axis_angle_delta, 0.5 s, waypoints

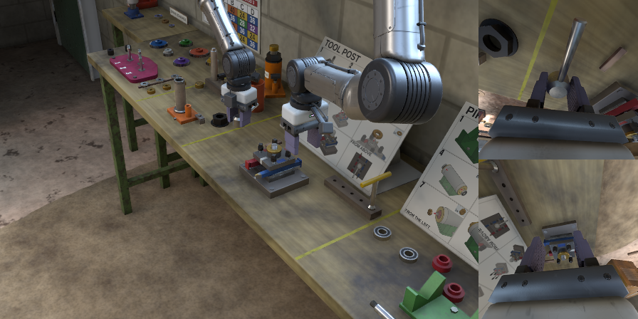R -6 -124 175, 0 0 -100, -100 8 0, 51. L 51 222 67, -1 0 -100, 26 -97 0, 35. Base. Camera -717 -904 818, 47 69 -55, 82 -57 -1

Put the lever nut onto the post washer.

right position: -1.3 -10.3 0.3; rotation: -0.41 -0.90 -0.16 0.2
left position: -0.4 -2.1 2.2; rotation: 0.01 0.00 1.00 20.9; gripper: 0.0
base: 0.0 0.0 0.0
